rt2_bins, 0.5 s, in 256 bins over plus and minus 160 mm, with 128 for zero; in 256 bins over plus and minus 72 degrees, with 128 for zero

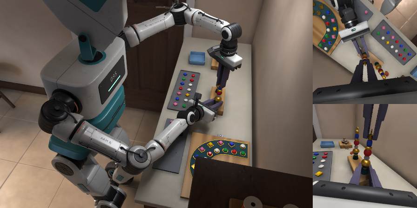R 521 290 50, 37 87 -31, 92 -39 0, 23. L 521 288 166, 0 0 -100, -82 57 0, 13. Base. Camera 590 -728 990, -25 67 -70, 94 35 0

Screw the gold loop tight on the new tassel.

0 128 128 128 128 128 128 217 128 128 127 128 128 24 234 128 128 128
